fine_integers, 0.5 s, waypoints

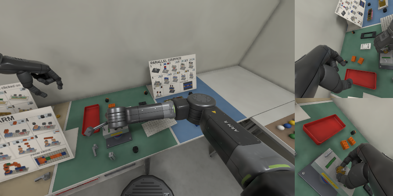R 366 180 963, 1 0 -100, 83 56 1, 7, tips 16 30 124, 16 61 125, 7 45 63, -10 43 56, -22 42 51. L 368 359 1214, 0 0 -100, -82 58 0, 22, tips 15 -21 125, 15 -73 126, 6 -43 74, -10 -40 66, -21 -39 60. Base. Head 0 45. Camera 73 4 1469, 71 0 -71, 0 -100 0
36582,18011,96324,14675,27718,73,749,1554,3042,12390,1586,6100,12544,690,4482,6313,-1030,4307,5611,-2201,4168,5078,36839,35934,121388,-14445,27872,-43,2223,1512,-2090,12458,1511,-7300,12563,614,-4328,7432,-983,-4024,6619,-2136,-3914,5974,0,0,0,9,7844

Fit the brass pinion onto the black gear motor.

36586,18007,96237,14677,27725,50,0,1682,4743,11805,1845,4410,11942,685,4436,6338,-1064,4255,5587,-2138,4102,5129,36867,35948,121376,-14444,27868,-34,9600,1500,1184,12361,2048,-10556,12395,593,-9891,12543,-986,-4030,6565,-2070,-3922,5917,-3,1,-1,-4,7844
